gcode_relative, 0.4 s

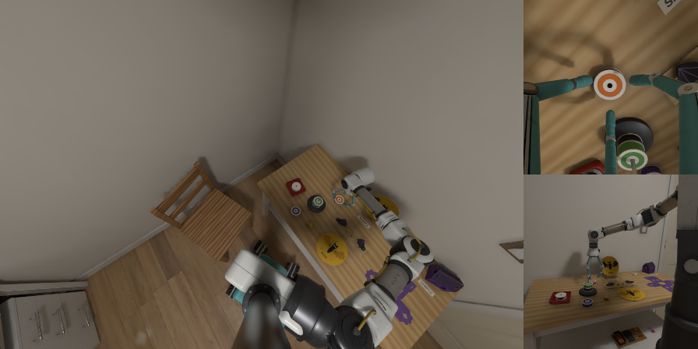R 626 -144 56, 0 0 -100, -100 10 0, 62, tips 0 -37 199, 32 19 199, -32 18 199. Base. Camera 30 26 1214, 37 24 -90, 54 -84 0

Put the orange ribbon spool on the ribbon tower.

G91 G1 X0.9 Y0.7 Z-28.8 A0.0 B0.0 C0.0 S69.5
M100 (thumb) 0.0 -2.0 0.0
M100 (index) 2.0 1.0 0.0
M100 (middle) -1.0 1.0 0.0
